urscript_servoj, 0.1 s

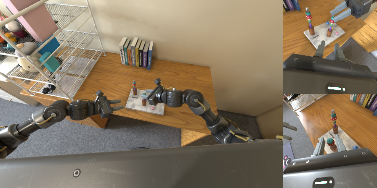R joints 19 24 -34 119 -49 -47 -123, 487 -48 904, 54 60 -58, 74 -67 0, 35. L joints 25 48 -54 125 -33 -22 -126, 420 99 906, 36 -77 -53, -90 -43 0, 32. Torso joints 784. Camera 120 -4 1470, 54 -3 -84, -6 -100 0
servoj([0.3273, 0.4192, -0.6009, 2.0802, -0.8540, -0.8202, -2.1507]) # right
rq_move(174) # right
servoj([0.4397, 0.8352, -0.9354, 2.1872, -0.5720, -0.3886, -2.1955]) # left
rq_move(181) # left
set_torso([0.784])

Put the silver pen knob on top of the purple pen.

servoj([0.3246, 0.4313, -0.5973, 2.0926, -0.8605, -0.8158, -2.1386]) # right
